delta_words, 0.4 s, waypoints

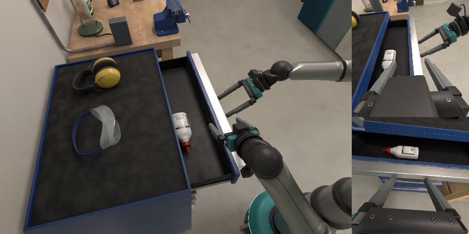R 150 644 499, -80 58 -17, -21 0 98, 80. L 123 557 358, -18 57 80, 98 0 22, 80. Camera 710, -5 82 57, 100 6 0

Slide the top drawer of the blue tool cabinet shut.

R left 96 near 20 tipaway 0 L left 1 tipaway 0
